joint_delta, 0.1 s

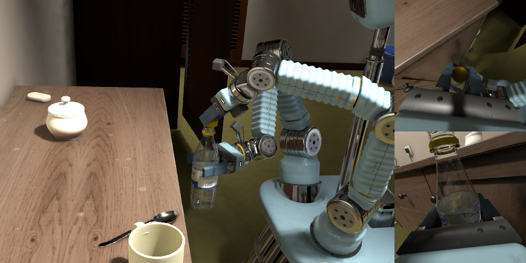R joints -34 25 14 135 -151 67 -34, 489 94 759, 93 37 -2, 37 -93 0, 73. L joints -52 -2 -27 94 1 61 147, 465 86 900, 40 -52 -75, -79 -61 0, 36. Torso joints 235. Camera 731 1200 1398, -18 -88 -43, -98 17 7

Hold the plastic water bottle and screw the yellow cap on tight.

R500499500500501498499494 L501501500512502486498490
